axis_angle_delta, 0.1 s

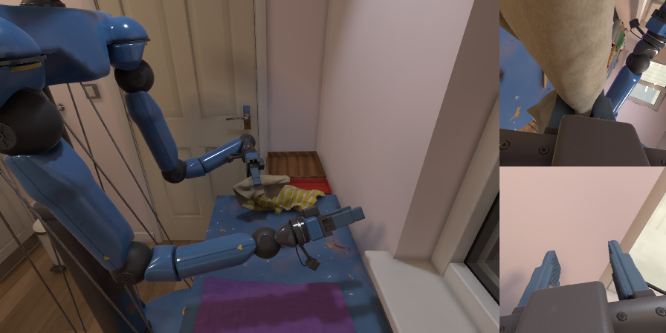R 696 -98 1083, 95 23 22, 5 -80 60, 59. L 449 207 969, 21 -90 -38, 9 -36 93, 19. Base. Camera 494 -612 1504, -7 87 -48, 100 6 -5

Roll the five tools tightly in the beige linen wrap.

right position: 0.6 -0.4 -1.0; rotation: 0.60 0.67 -0.43 8.2
left position: 0.0 0.0 0.0; gripper: 1.7
base: 0.0 0.0 0.0
